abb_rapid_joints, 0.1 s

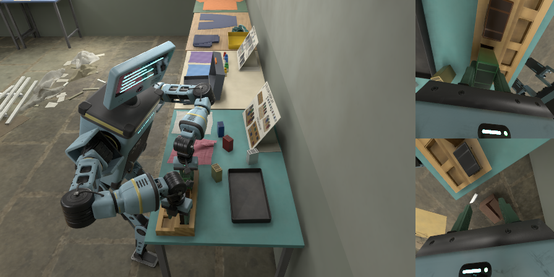R joints 144 64 -121 114 102 -83 -41, 437 -344 1007, -2 1 -100, 100 -8 -2, 60. L joints 125 -2 -104 98 99 -75 21, 379 -86 955, 2 0 -100, -97 -25 -2, 37. Torso joints 441. Base. Camera 753 -939 1975, -23 73 -64, 96 28 -2
T_ROB_R: MoveAbsJ [143.6,64.4,-120.8,113.6,102.1,-83.3,-40.9], vmax, fine, tool0;
T_ROB_R: g_MoveTo 60.1;
T_ROB_L: MoveAbsJ [124.6,-1.7,-103.6,97.5,99.4,-75.2,20.9], vmax, fine, tool0;
T_ROB_L: g_MoveTo 36.6;
Set_torso [440.6];
Set_base [0.0,0.0,0.0];

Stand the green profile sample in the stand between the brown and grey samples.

T_ROB_R: MoveAbsJ [143.5,64.4,-120.9,113.6,102.0,-83.3,-40.9], vmax, fine, tool0;
T_ROB_L: MoveAbsJ [124.0,-1.8,-104.1,97.5,98.8,-74.7,21.1], vmax, fine, tool0;
T_ROB_L: g_MoveTo 0.5;
Set_base [0.1,0.0,0.0];
